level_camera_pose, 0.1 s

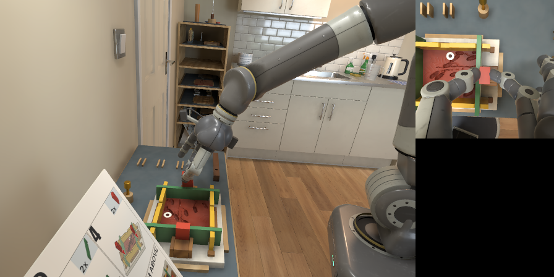R -23 373 616, -44 90 -3, 2 4 100, 11, tips 0 -19 175, 30 95 176, 0 16 178, -30 108 171. Base. Camera 488, 3 40 92, 100 -8 0
R494593404456590497502504600011t500500500i500500500m500500500r500500500 B500500500

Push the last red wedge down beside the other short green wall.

R494594404453588497502505600000t500519492m500469484
